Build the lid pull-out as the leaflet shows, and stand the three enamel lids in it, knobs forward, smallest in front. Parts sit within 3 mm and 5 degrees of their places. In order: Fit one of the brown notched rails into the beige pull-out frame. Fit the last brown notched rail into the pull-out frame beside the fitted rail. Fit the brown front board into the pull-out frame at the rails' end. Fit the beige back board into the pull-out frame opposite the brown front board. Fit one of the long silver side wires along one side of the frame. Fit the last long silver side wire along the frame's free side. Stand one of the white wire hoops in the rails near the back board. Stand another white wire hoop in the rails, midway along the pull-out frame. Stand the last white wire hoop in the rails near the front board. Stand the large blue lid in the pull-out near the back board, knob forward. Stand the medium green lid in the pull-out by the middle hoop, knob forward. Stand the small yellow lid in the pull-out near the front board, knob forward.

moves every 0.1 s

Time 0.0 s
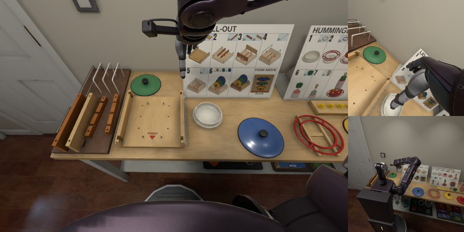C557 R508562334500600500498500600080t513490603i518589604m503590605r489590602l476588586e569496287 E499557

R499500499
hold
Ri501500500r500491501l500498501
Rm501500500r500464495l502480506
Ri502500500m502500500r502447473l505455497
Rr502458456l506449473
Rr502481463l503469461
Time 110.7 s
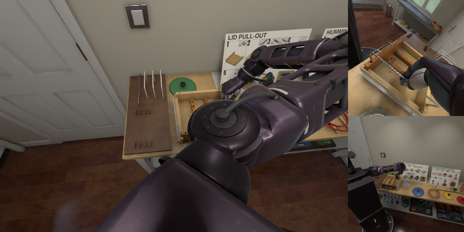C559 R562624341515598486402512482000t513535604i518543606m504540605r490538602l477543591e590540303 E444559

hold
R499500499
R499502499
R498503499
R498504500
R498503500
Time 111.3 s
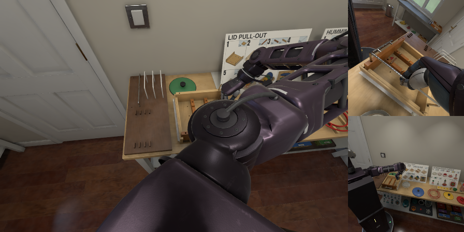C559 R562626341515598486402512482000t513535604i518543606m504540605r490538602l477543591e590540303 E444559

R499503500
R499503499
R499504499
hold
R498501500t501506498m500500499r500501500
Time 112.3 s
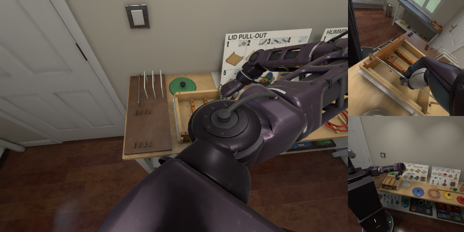C559 R562628341515598486402512482000t513536604i518543606m504541605r490542602l477543591e589541304 E444559

R499494500i499496499
R499492499i499495499m500497500
R499492499i499494498
R500494500m500497499
R501497500
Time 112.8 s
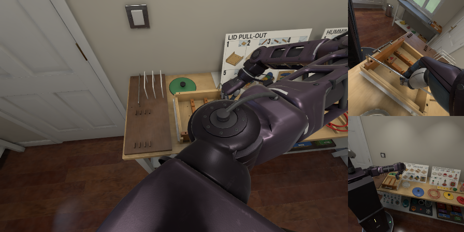C559 R562624341515598486402512482000t513536605i518543606m503540606r490542602l477543591e590540303 E444559

hold
hold
hold
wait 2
R498499500500502499500
R498499500499504498500
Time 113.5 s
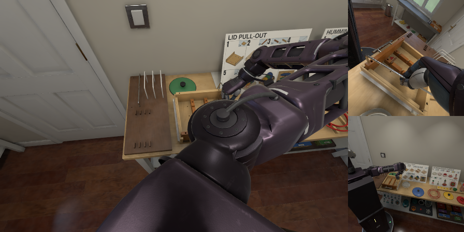C559 R563624342515598486402513484000t513536605i518543606m503540605r490542602l477543591e590540303 E444559

R498499500499504497500
R497499500499504497500
R497499500500505497500
R497499500500505497500
R498499499500504497500
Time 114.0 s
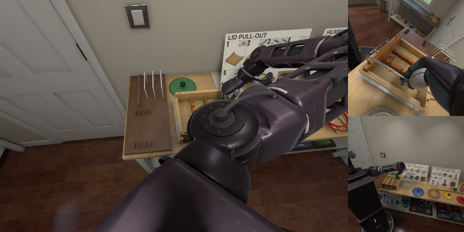C559 R562624342519597483402518491000t513536605i518543606m503540605r490542602l477543591e589538303 E444559

R498499500
R498499500500501499500
hold
hold
hold
hold
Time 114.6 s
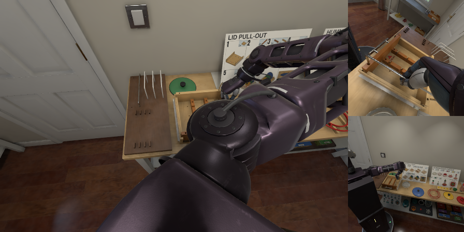C559 R562624342520596483402519493000t513536605i518543606m503540605r490542602l477543591e589537303 E444559

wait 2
R499501499499500500500
R500502499
R499503499
R499504499
R499504500
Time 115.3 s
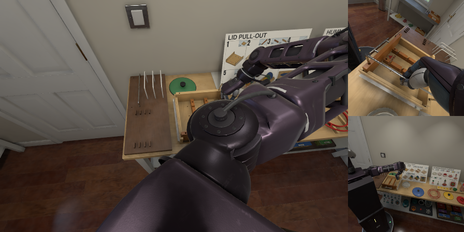C559 R563626341520596482402519492000t513536605i518543606m503540605r490542602l477543591e589538304 E444559

R499503500
R498504500
R498504499
R499503499
hold
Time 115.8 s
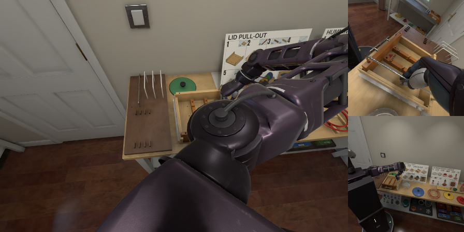C559 R563628341520596482402519493000t513536605i518543606m503540605r490542602l477543591e589539304 E444559

hold
R498499500
hold
hold
hold
R498500499t500503499i499497499m500499500
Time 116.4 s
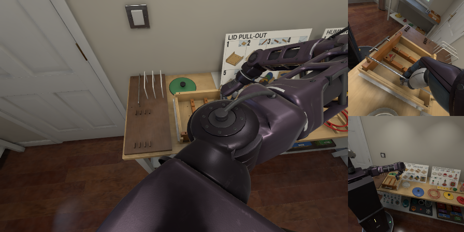C559 R563628341520596482402519493000t513536605i518543606m503540605r490542602l477543591e589539304 E444559

R498501499t501500500i500499500m500499500
Rt500498500i500502500m500502500r500502500l500502500
R498501500t500496500i500506501m500505500r500505500l500505500
R497501500t500491499i500512500m500509499r500507500l500510500
Ri500512500m500511500r500508500
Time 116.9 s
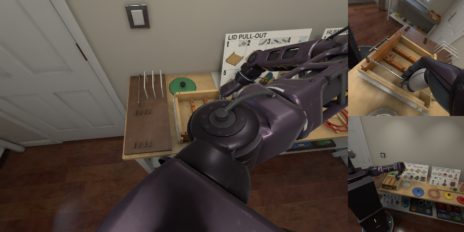C559 R562628341520596482402519493006t513529604i518549607m503547605r490547602l477550591e589540305 E444559

R497500499t500495500i500509500r500507500l500506500
R497500499i500502499
Ri500498499
hold
hold
R494479502l500501500
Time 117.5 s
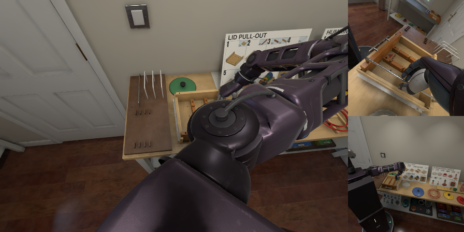C559 R562629341520596482402519492014t512526605i518553605m503553605r490553602l477554591e589540305 E444559

R486462505
R469469510501499499500
R454489515502499500500
R445501519503499500500
R445504521
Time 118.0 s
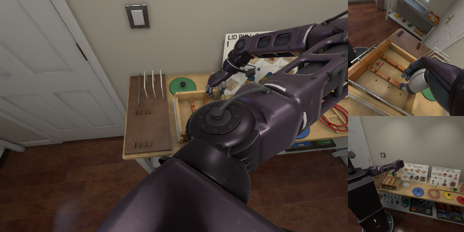C559 R546619348521597485402520492014t512526605i518553605m503553605r490553602l477555591e585536310 E444559

R445504519503499501500
R445503519503499501500
R444503518503499501500
R445503519503499500500
R446504519504499500500
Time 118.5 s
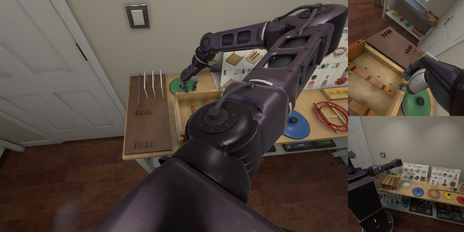C559 R518621357520597489402519491014t512526605i518553605m503553605r490553602l477555591e573543326 E444559

R446504519
R445504519503499501500
R445503519504499501500
R445503518504499501500
R446503518504499501500
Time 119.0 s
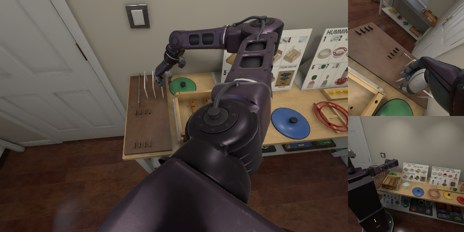C559 R490623367520598494402519490014t512526605i518553605m503553605r490553602l477555591e555554338 E444559

R446503518503499500500
R446503519503499500500
R446504519504499500500
R449504518504499501500
R458502515
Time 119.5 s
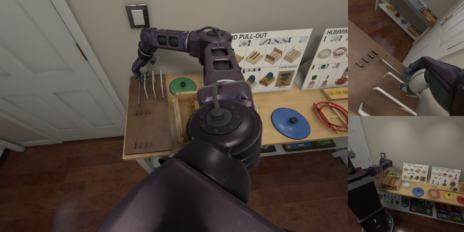C559 R463625377519598499402519490014t512526605i518553605m503553605r490553602l477555591e529564344 E444559

R469501510503499500500
R484500505
R495500501
hold
hold
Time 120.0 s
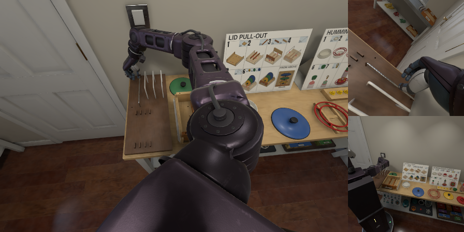C559 R454626380519598501402519489014t512526605i518553605m503553605r490553602l477555591e519566344 E444559

hold
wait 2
R501499499
hold
R502499499
R502499499
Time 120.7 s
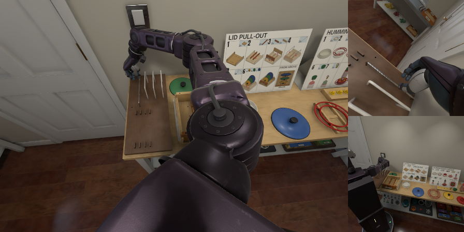C559 R455626381519598502402519489014t512526605i518553605m503553605r490553602l477555591e520566344 E444559

hold
R501499498
hold
hold
R499515498
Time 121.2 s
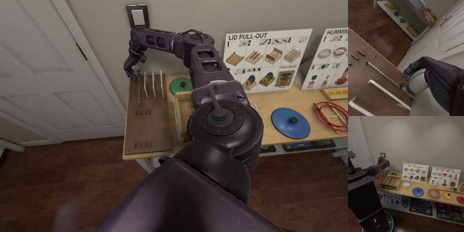C559 R455626381519598502402519489014t512526605i518553605m503553605r490553602l477555591e520566344 E444559

R499530498500501501500e494511497
R499538498
R500534499
R500526498
R500517498
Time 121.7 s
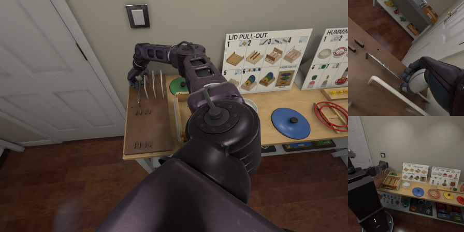C559 R455642380519598501402519490014t512526605i518553605m503553605r490553602l477555591e516573342 E444559

R500510498
R500506499
hold
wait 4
R500499498
hold
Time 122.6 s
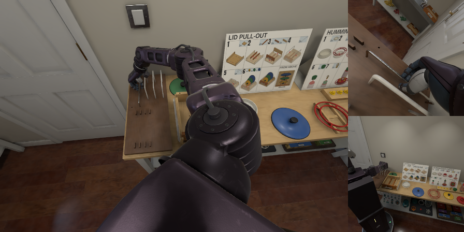C559 R455645380518598501402519490014t512526605i518553605m503553605r490553602l477555591e515575342 E444559

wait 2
Rt500506500i500495500m500495500r500495500l500496500
hold
Rt500506500i500495500m500495500r500495500l500495500
Rt500505500i500495500m500495500r500495500l500496500
Rt500505500i500495500m500495500r500495500l500496500
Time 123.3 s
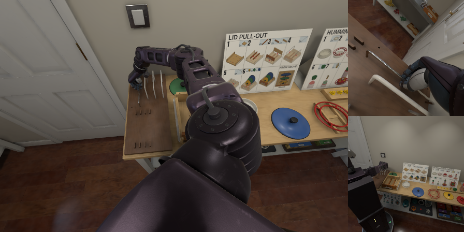C559 R455645380519598501402519490001t513533605i518547606m503547606r490547602l477550591e515575342 E444559

Rt500503500m500499500r500495500l500494500
Rt501507498i499496499m500498499
Rt501508497i499496498m500497499
Rr500495500l501499500
Rr500496500
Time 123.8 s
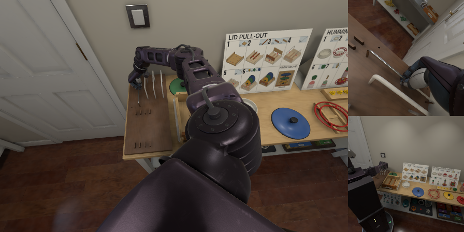C559 R455645380519598501402519490000t512536604i517544605m503542605r490541602l476546592e515575342 E444559

hold
R499495498
R499474499
R500451499
R501438499
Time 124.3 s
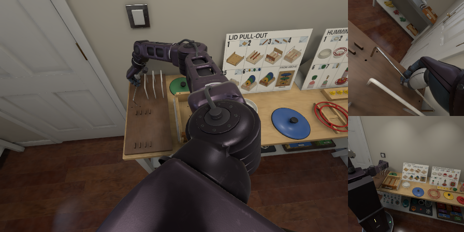C559 R455635380519598501402519490000t512536604i517544605m503542605r490539602l477545592e518570343 E444559

R503438496i500496499e517471507
R514452488500499499500e527475504
R527467478e541481500
R540483468499498499500e551487495
R547493462499497499500e555487490
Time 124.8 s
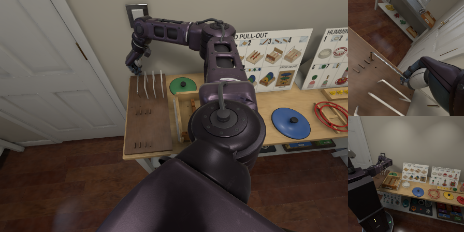C559 R464614373519598503403519489000t512536604i518544606m503542605r490538602l477545592e535559344 E444559

R550499459498497499500
R549500459498498499500
R548501460498498499500
R549501460499498499500
R549500460499497499500
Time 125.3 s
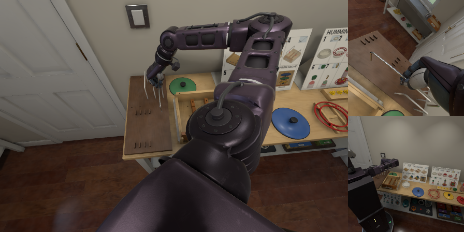C559 R489614353521598502403521485000t512536604i518544606m503542605r490538602l477545592e562550335 E444559

R548500460498497499500e540479469
R548502460498497498500e538480466
R544506463
R530515475499499499500
R513522488
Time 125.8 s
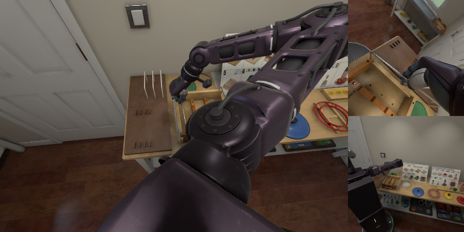C559 R511617336522598502404522481000t512536604i518544606m503542605r490538602l477545592e578540320 E444559

R502518497
hold
hold
hold
hold
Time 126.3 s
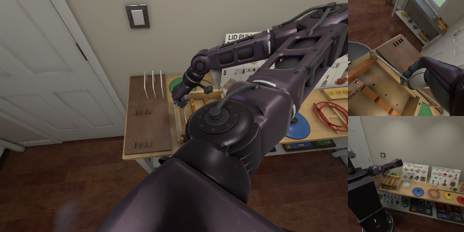C559 R512621335522597502404522480000t512536604i518544606m503542605r490538602l477545592e578540321 E444559

hold
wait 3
R498500500
R497501501
hold
hold
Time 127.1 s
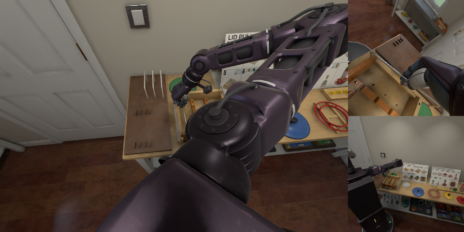C559 R512622336522597502404522480000t512536604i518544606m503542605r490538602l477545592e577541321 E444559

hold
R499500499498500500500
R499500499496501500500
R498501500495502499500
R498502500495502499500
